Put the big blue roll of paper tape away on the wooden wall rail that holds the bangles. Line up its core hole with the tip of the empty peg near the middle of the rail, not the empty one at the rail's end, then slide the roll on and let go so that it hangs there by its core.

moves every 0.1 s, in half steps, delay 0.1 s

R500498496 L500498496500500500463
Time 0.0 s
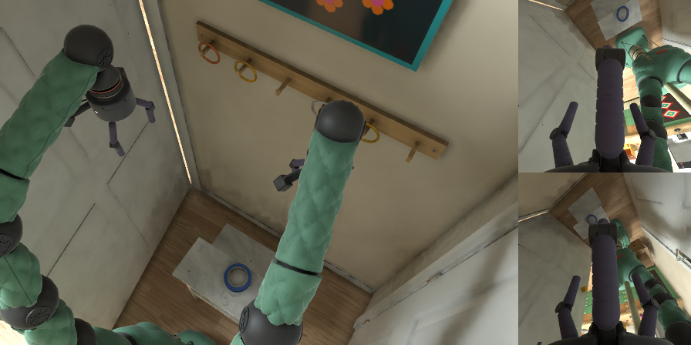C562 R534701346500600500584500446102e507684275 L432693378500600500584500446102e388671312

L505508493
L510524491
L521550487500498500500
L530574480500496500500
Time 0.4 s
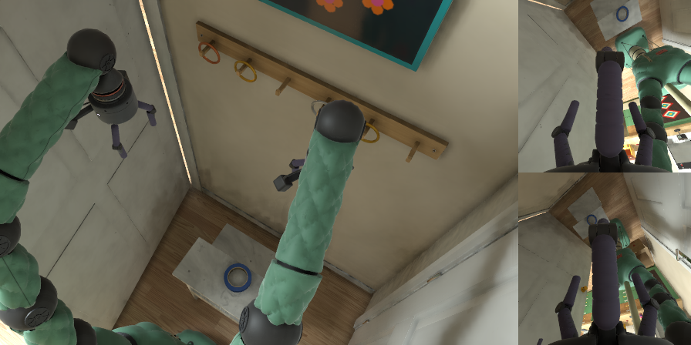C562 R534701346500600500584500446102e507684276 L434697377500600500584500446083e387670311

L536596477500494500500
L540612474500494500500
L542620475500492500500
L542624475501492498500
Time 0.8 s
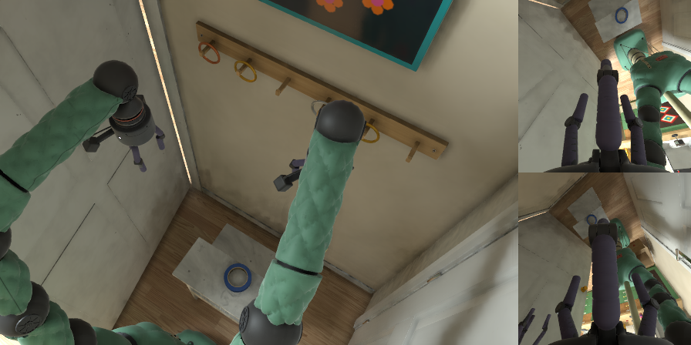C562 R534701346500600500584500446102e507684276 L440716373499600500586500449065e384670308

L542624475501492498500
L540624474501492498500
L539624476500490500500
L539626476500490500500
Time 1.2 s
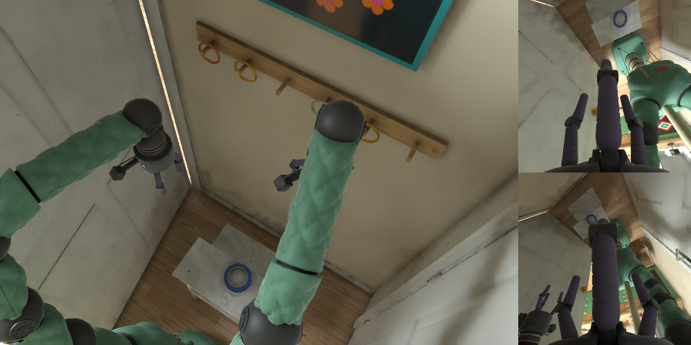C562 R534701346500600500584500446102e507684276 L446735370500600500588500453065e384671308

L538626477500490500500
L536626477501490498500
L536626478501490498500
L534628478501490498500
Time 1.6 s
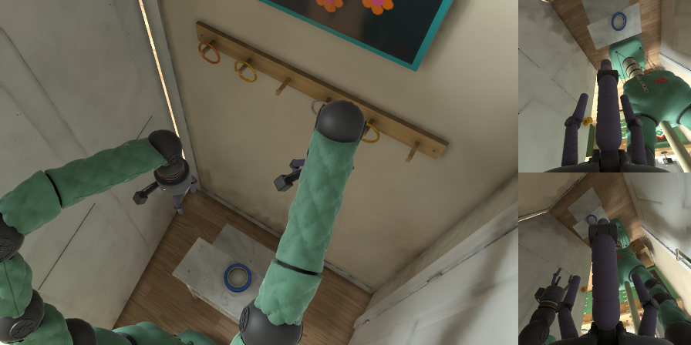C562 R534701346500600500584500446102e507684276 L453757367499600499591500459065e388673311

L534628478501488498500
L533628479503488499500
L533626479502488501500
L533628479500488500500
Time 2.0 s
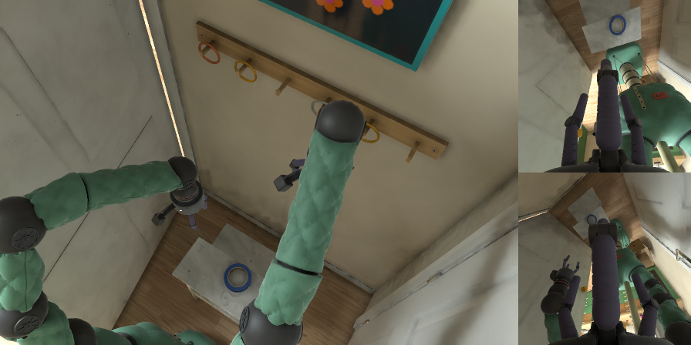C562 R534701346500600500584500446102e507684276 L460782363499600500594500466065e398678319

L532628481501488498500
L530628482501488498500
L530628482501488498500
L530628482501488498500
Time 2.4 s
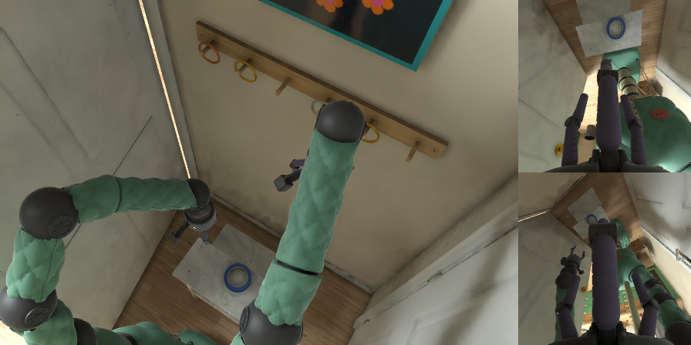C562 R534701346500600500584500446102e507683275 L465805360500600499596500473065e408686327

L530630482503490499500
L530630482503490499500
L527630483503488499500
L526630485501488498500
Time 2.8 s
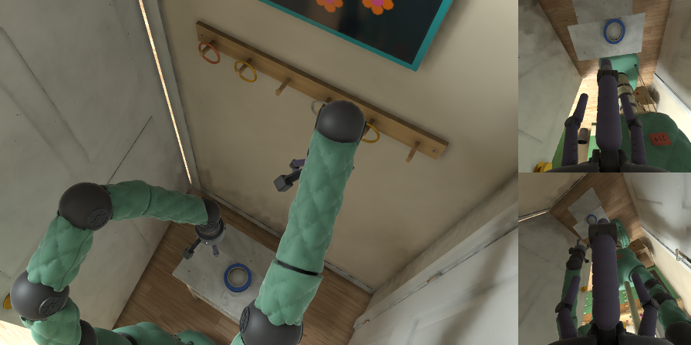C562 R534701346500600500584500446102e507683275 L470825358500600500598500478065e417695333

L526630485501490498500
L526630485500490500500
L525630487502490501500
L523630486503490499500
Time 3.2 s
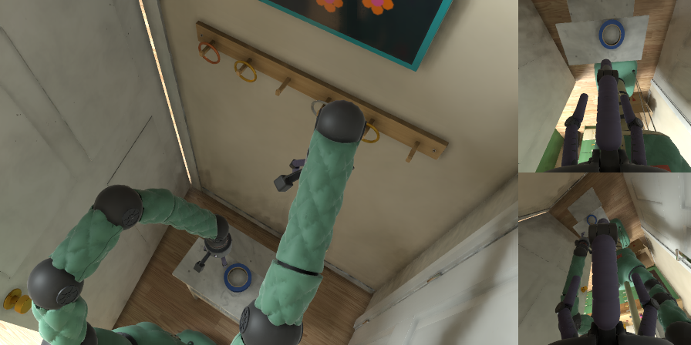C562 R534701346500600500584500446102e507683275 L475850355499600499599501485065e430716341

L523630488503490499500
L523630488503492499500
L520632489503492499500e543620517
L519632491503492499500e540624513
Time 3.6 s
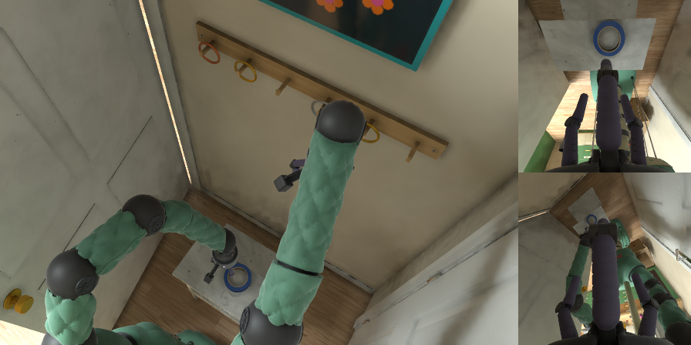C562 R534701346500600500584500446102e506683275 L479873353499600499600501490065e437736344

L518632493503492499500e533628504
L518632493503494499500e528632495
L514632493503494499500
L511630494
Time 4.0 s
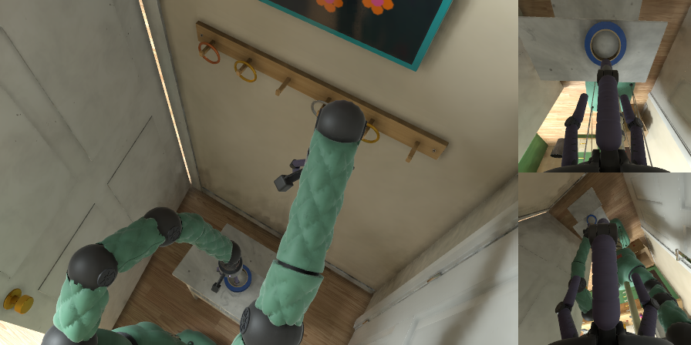C562 R534701346500600500584500446102e507683275 L481894352499600499600501494065e442752345

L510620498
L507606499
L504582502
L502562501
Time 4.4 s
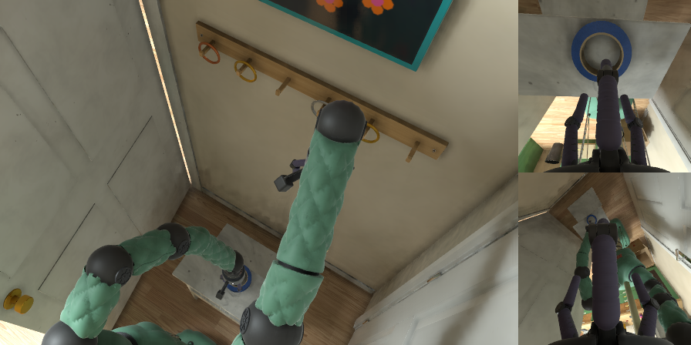C562 R534701346500600500584500446102e507683275 L483916350499600499600501496065e445777342

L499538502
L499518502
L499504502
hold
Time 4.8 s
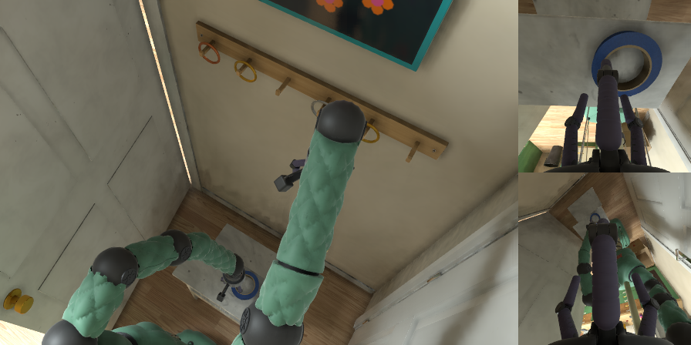C562 R534701346500600500584500446102e507683275 L483921351500600500600500496065e445782341

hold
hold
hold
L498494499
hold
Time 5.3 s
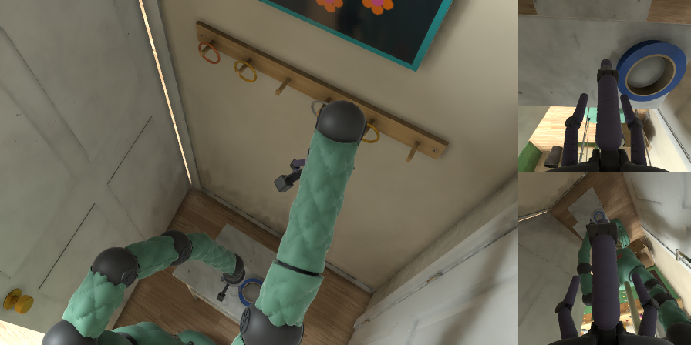C562 R534701346500600500584500446102e507683275 L483921351500600500600500496065e445782341

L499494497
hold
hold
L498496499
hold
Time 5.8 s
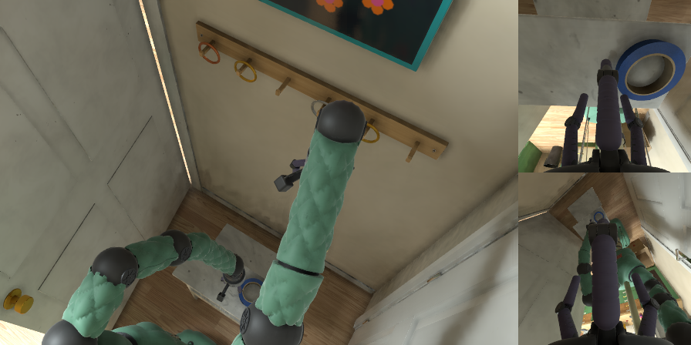C562 R534701346500600500584500446102e507683275 L483921351500600500600500496065e445782341

L500496496
L509498484
L519500467
L533504445498500499500
L542510429
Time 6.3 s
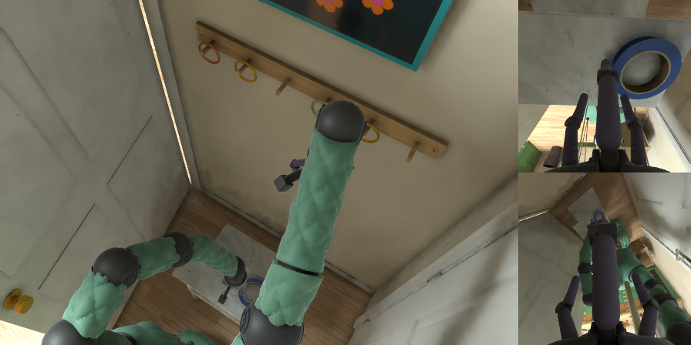C562 R534701346500600500584500446102e507683275 L485921348500600500600500496065e446782339

L544516425
L540522432
L530530450
L519536467
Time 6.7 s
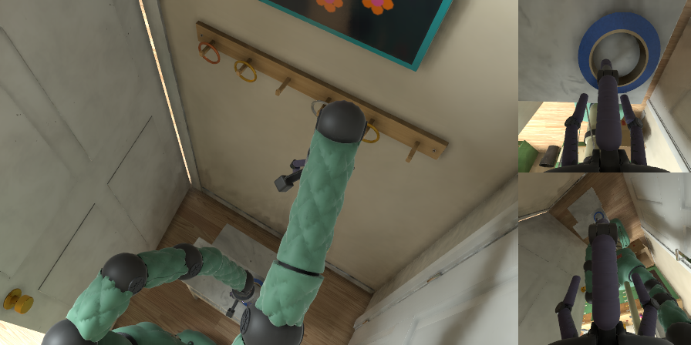C562 R534701346500600500584500446102e507683275 L493925335500600500600500496065e454786330

L510534482
L503528493
L499516497
L498506499
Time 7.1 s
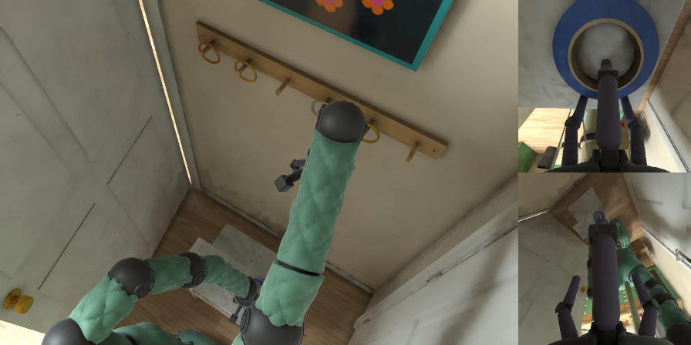C562 R534701346500600500584500446102e507683275 L495931333500600499600500496065e454792328

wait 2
L498498499500500500460
L498496499500500500460
L498496499500500500460
hold
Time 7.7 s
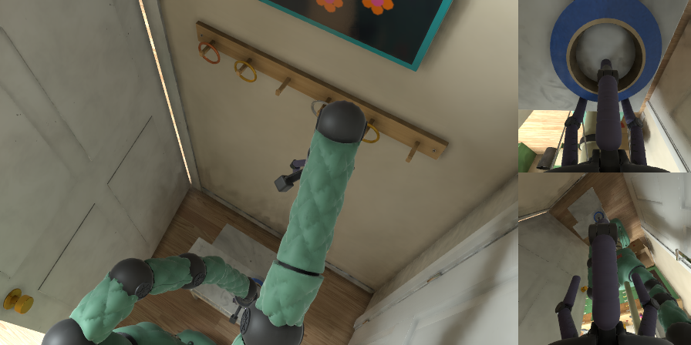C562 R534701346500600500584500446102e507683275 L495931333500600499600500496065e454793328

L499498497501500498460
L497498497500500500460
L497500497500500500468
hold
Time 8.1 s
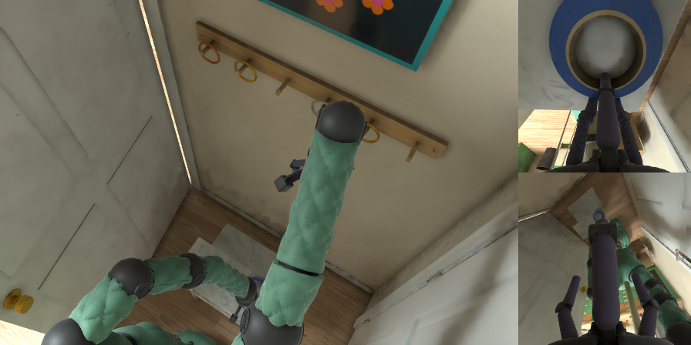C562 R534701346500600500584500446102e507683275 L495931333500600500600500496023e454792328

L499496497
L499478497
L498452499
L499418506498500495500
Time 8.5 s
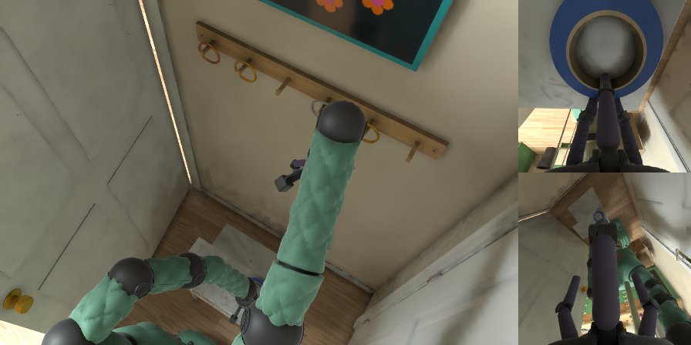C562 R534701346500600500584500446102e507683275 L495928333500600500600500496023e454789328

L497392507495500491500e492392542
L498372510489500484500
L496362514487500479500
L496358518483500475500
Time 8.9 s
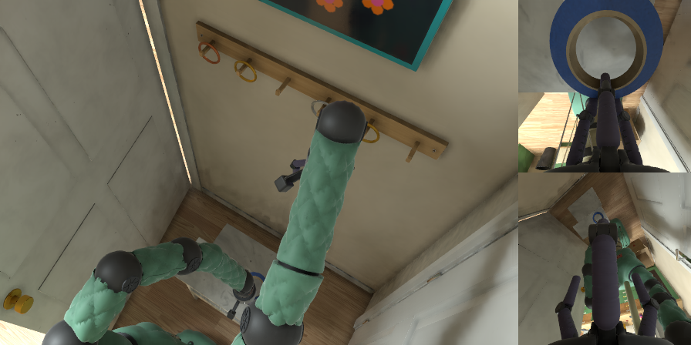C562 R534701346500600500584500446102e506684276 L495909335508600496600492496023e451769335

L493358521482500470500
L492358527488502467500
L493358532496502463500
L494360534506502461500
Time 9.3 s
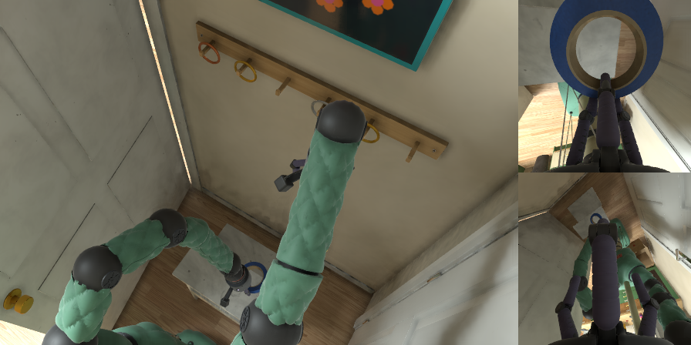C562 R534701346500600500584500446102e506684276 L494885339526596489596474496023e442747346

L493364536513502460500
L494366539518502460500
L494368539523504462500
L494370543529504464500e424416474
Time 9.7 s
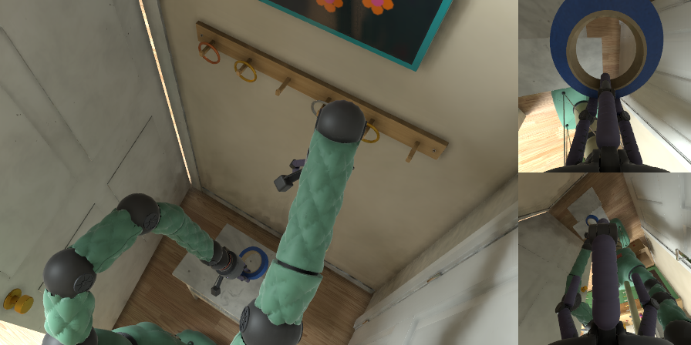C562 R534701346500600500584500446102e506684276 L493863346547588497588453491023e428729344

L493372545533502469500e427424457
L494376548538498473500e433432444
L495380546543496477500e442442438
L495384546544494480500e448448438
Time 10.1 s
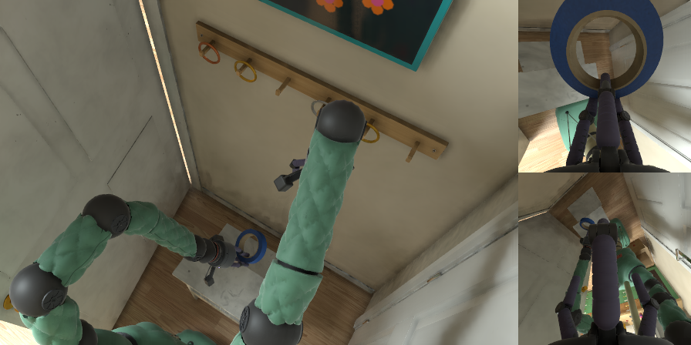C562 R534701346500600500584500446102e507684276 L493844353560579512580442482023e419719338

L495386546545494482500e450454435
L494388548544492484500e456462440
L494388548544490484500
L494388550543488486500
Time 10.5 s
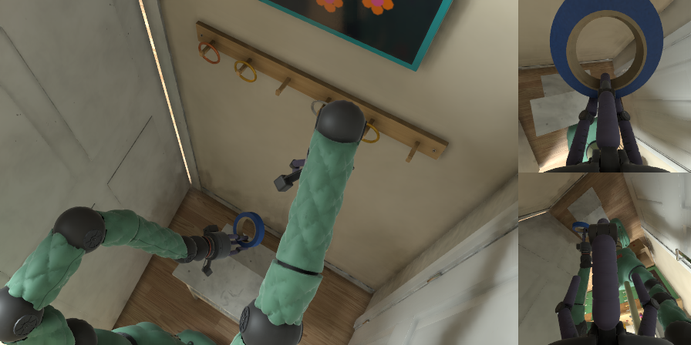C562 R534701346500600500584500446102e507684276 L492825361567567533575441469023e409710327

L495386552543486486500
L495384552543484486500
L495382552543482486500
L496380555543480486500
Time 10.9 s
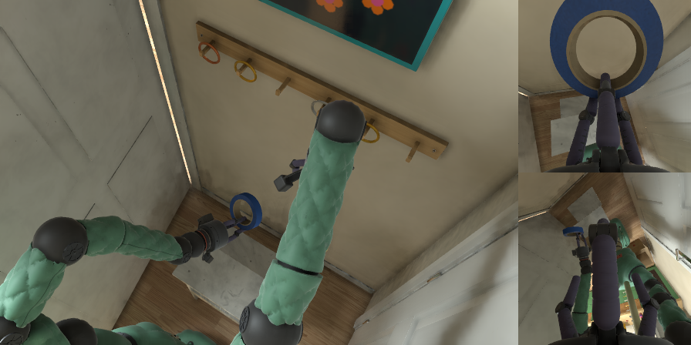C562 R534701346500600500584500446102e507684276 L491804371568548556573444460023e403703317

L497376557541480487500
L498372560539480486500
L500368561537478486500
L500366561535478485500
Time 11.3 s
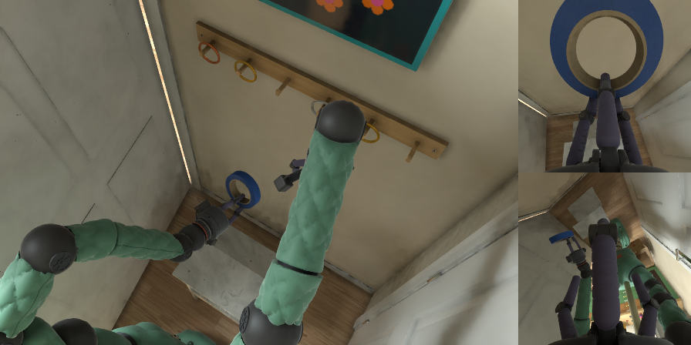C562 R534701346500600500584500446102e507684276 L491783382563527573573448456023e400700313

L502366560533480484500
L506366561529482484500
L509370559526486485500
L512382553521490487500
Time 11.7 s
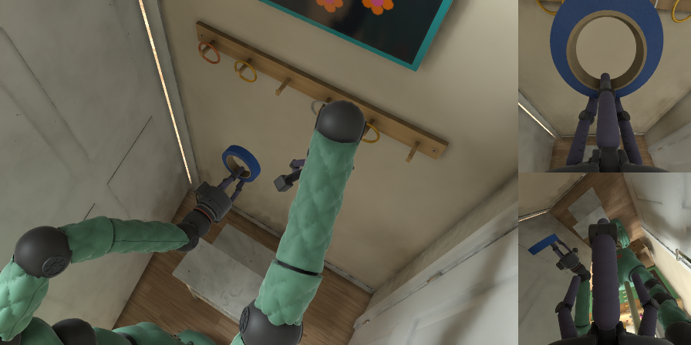C562 R534701346500600500584500446102e507684276 L491763391557510582574449455023e400698311

L511398544517494490500
L512422532
L510442522
L506464511
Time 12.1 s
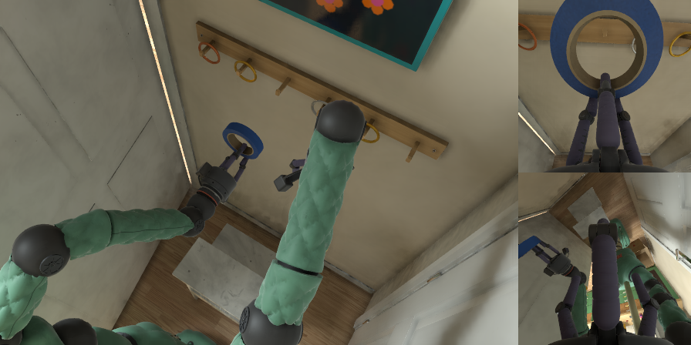C562 R534701346500600500584500446102e507683275 L494747399554500584573450454023e400695311

hold
hold
hold
hold
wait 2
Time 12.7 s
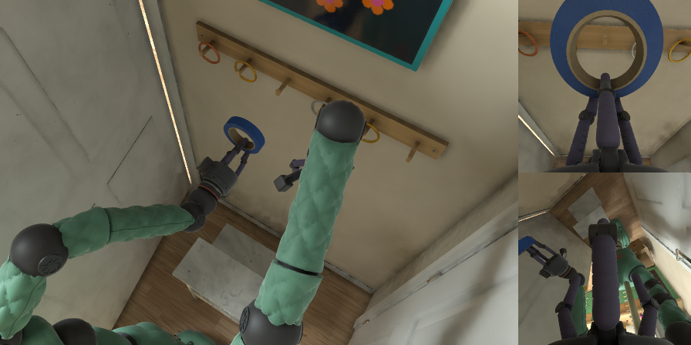C562 R534701346500600500584500446102e507683275 L494745400554500584573450453023e400695311

L500498496
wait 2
L509498510
L520500528
L533502554
L545504572
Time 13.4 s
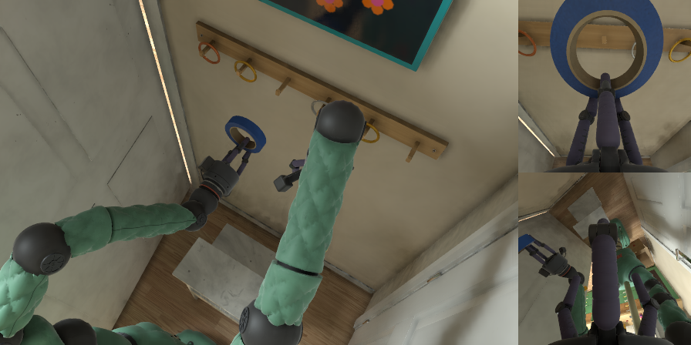C562 R534701346500600500584500446102e507683275 L496745402554500584573450453023e401695312

L552504581
L555504585
L554502582
L549500578
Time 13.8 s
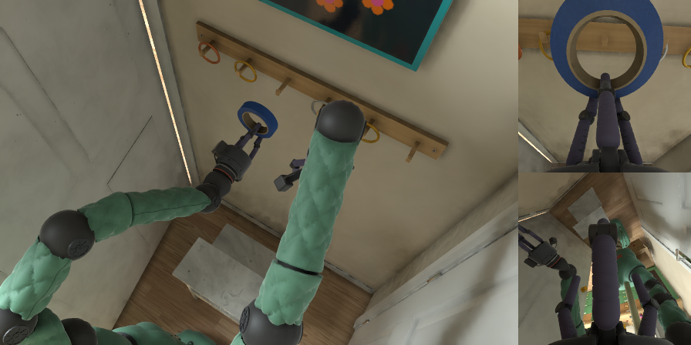C562 R534701346500600500584500446102e507683275 L506747417554500584573450454023e413701324

L544498569
L538496562
L535496555
L533496549
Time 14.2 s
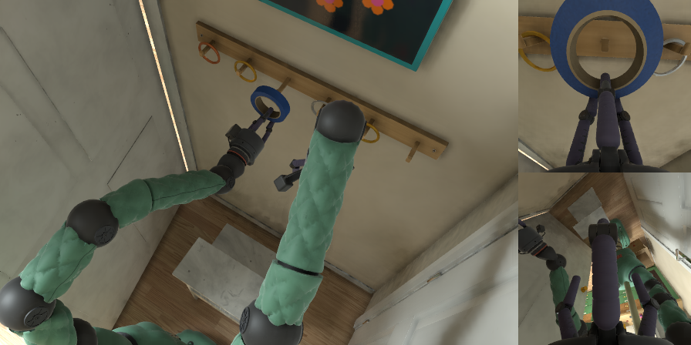C562 R534701346500600500584500446102e507683275 L513747429554500584573450453023e418706329

L528496545
L525494542
L523494538
L522496534
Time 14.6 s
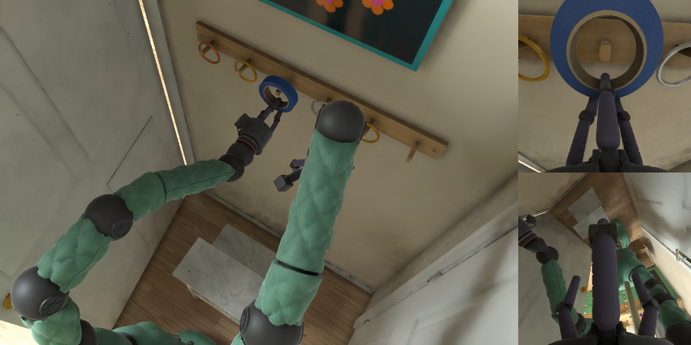C562 R534701346500600500584500446102e506683275 L519747438554500584573450453023e425711335

L518504528
L514512519
L507520509
L503520503
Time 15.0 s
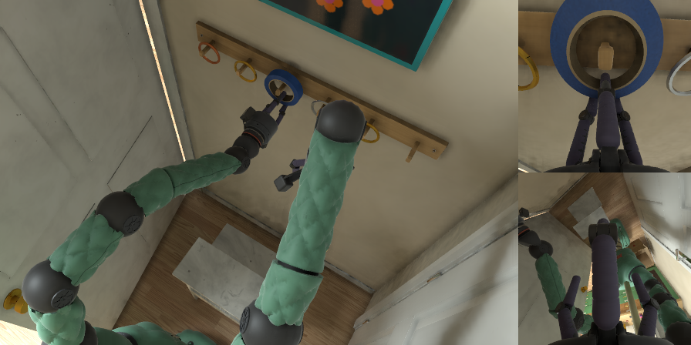C562 R534701346500600500584500446102e506683275 L522749443554500584573450453023e428714337

L500520500
L499520497
L499516497
L498510499
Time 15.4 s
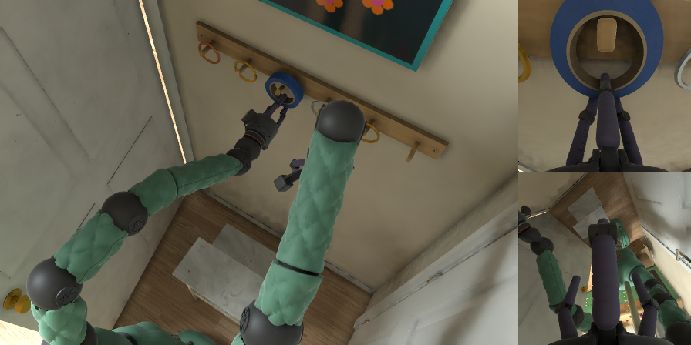C562 R534701346500600500584500446102e506683275 L522753443554500584573450453023e429717339

L498504499
hold
L497498497
hold
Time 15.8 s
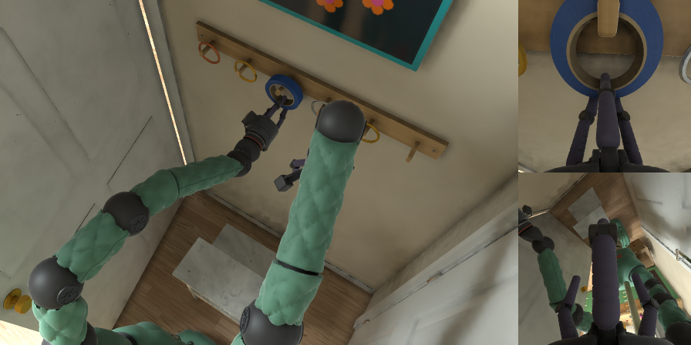C562 R534701346500600500584500446102e506683275 L522755444554500584573450453023e429718339

hold
hold
L499498497500500500537
hold
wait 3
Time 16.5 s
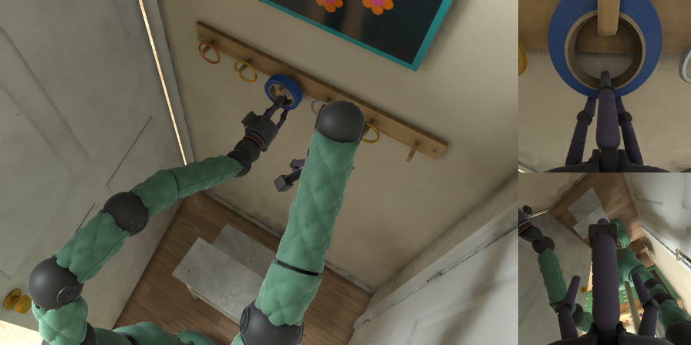C562 R534701346500600500584500446102e507683275 L522755444554500584573450453045e429718339

hold
hold
hold
L495496491
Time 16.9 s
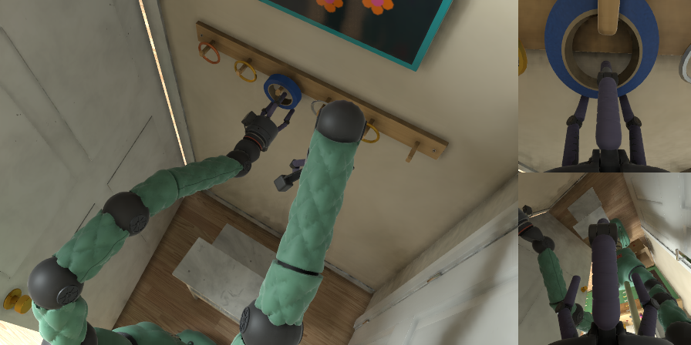C562 R534701346500600500584500446102e506683275 L522755443554500584573450453060e429718339

L490496483
L480496470
L473496458
L465496445
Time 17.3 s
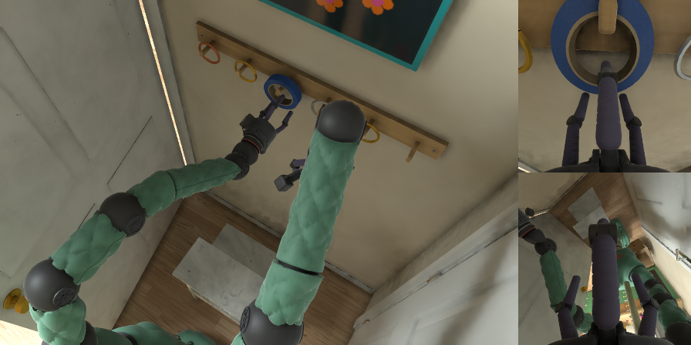C562 R534701346500600500584500446102e507683275 L520755440554500584573450453060e427715337

L459496434
L452496425
L448498419e454470456
L448496419
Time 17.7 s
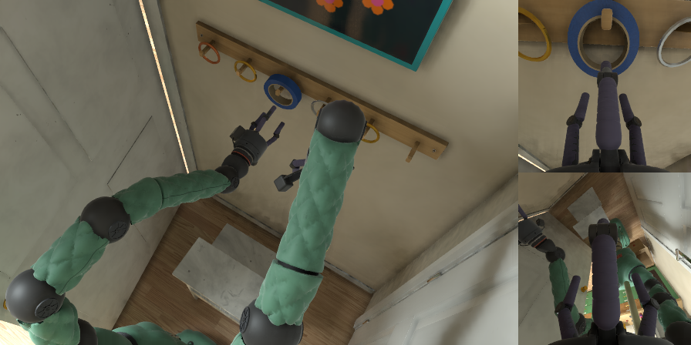C562 R534701346500600500584500446102e507683275 L512755428554500584573450453060e419709330

L451496422
L459496434
L469498447
L478498464
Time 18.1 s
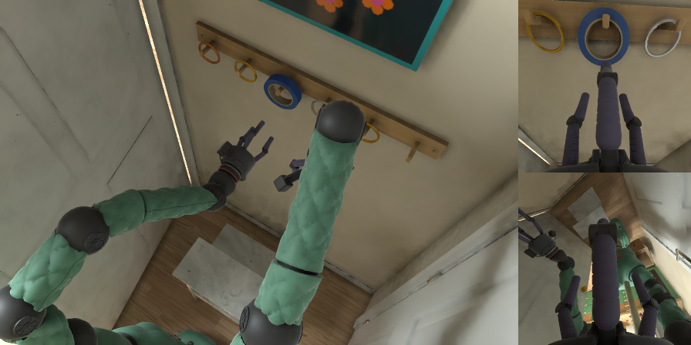C562 R534701346500600500584500446102e507684276 L505755416554500584573450453060e413704323

hold
hold
hold
hold
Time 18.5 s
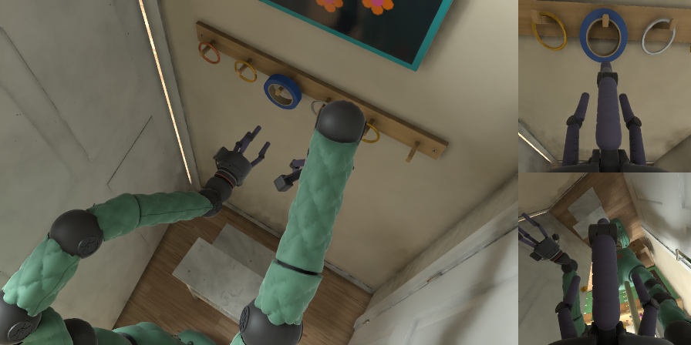C562 R534701346500600500584500446102e507684276 L503755414554500584573450453060e411704322

hold
hold
hold
hold
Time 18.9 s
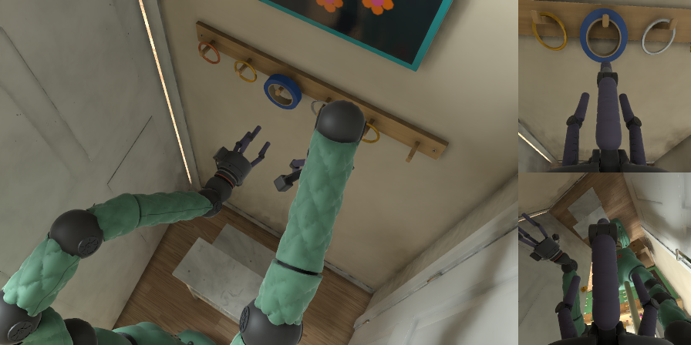C562 R534701346500600500584500446102e506684276 L503755414554500584573450453060e411704322

hold
hold
hold
hold
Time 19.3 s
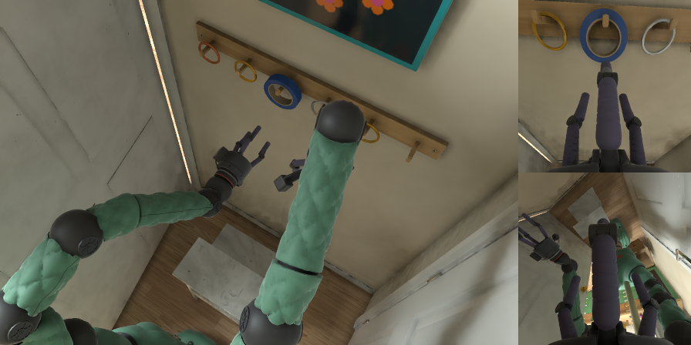C562 R534701346500600500584500446102e506684276 L503755414554500584573450453060e411704322

done
